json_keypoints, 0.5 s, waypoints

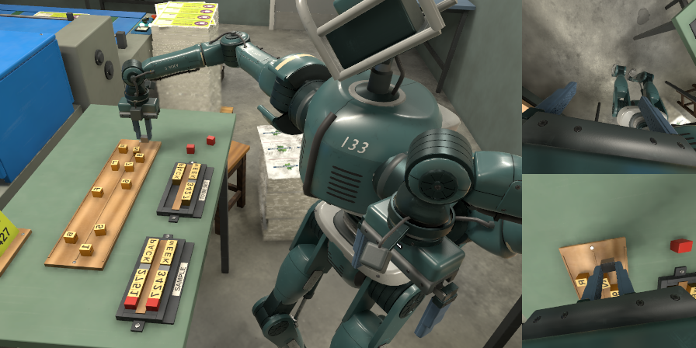R 314 -639 941, 0 0 -100, -87 49 0, 23. L 223 273 1193, 0 0 -100, 0 -100 0, 110. Base. Camera 548 459 1639, -41 -67 -62, -87 50 4
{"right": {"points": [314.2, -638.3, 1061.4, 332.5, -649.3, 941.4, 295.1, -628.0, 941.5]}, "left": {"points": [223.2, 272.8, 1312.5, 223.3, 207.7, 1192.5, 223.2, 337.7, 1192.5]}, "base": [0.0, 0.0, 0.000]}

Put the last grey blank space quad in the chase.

{"right": {"points": [309.5, -529.5, 1079.0, 323.2, -538.6, 958.9, 293.7, -521.3, 959.1]}, "left": {"points": [223.0, 273.2, 1312.5, 223.2, 208.1, 1192.5, 223.0, 338.1, 1192.4]}, "base": [-0.1, -0.2, 0.000]}
